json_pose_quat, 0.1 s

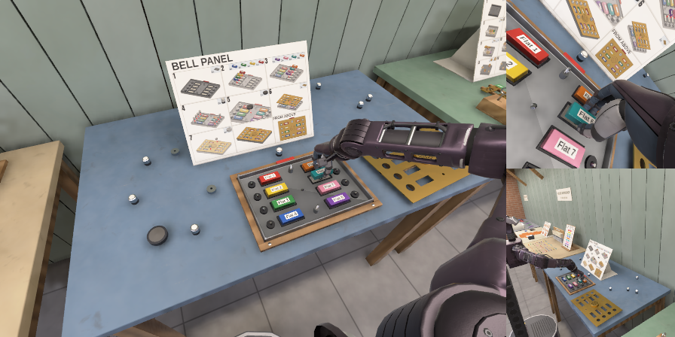R 467 -376 38, -12 -6 -99, 99 -6 -12, 19, tips 13 21 104, 20 53 106, 5 54 105, -9 36 47, -18 35 43. Base. Camera 123 -32 561, 61 -23 -76, -36 -93 0
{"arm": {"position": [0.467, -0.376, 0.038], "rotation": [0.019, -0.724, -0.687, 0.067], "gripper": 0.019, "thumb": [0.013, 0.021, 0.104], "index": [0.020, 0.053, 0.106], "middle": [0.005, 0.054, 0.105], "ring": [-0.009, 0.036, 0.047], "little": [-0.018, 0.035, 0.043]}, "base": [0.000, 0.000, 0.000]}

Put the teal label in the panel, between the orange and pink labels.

{"arm": {"position": [0.468, -0.376, 0.030], "rotation": [0.015, -0.721, -0.690, 0.065], "gripper": 0.005, "thumb": [0.015, 0.037, 0.100], "index": [0.019, 0.042, 0.102], "middle": [0.005, 0.049, 0.104]}}
